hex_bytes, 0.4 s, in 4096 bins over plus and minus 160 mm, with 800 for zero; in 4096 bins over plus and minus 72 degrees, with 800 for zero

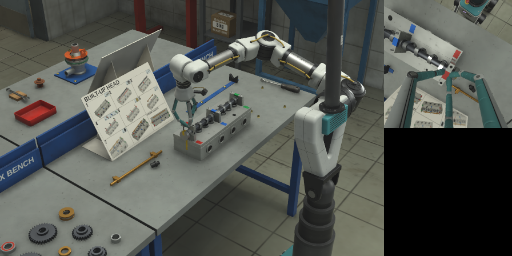R -36 1229 1923, 6 99 12, -63 13 -77, 7, tips 0 -15 200, 4 6 197, -4 6 197. Base. Camera 1388, -1 54 84, 100 2 0

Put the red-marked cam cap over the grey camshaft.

80A81C8C4800800800FFF800800800800800800800800800800800800
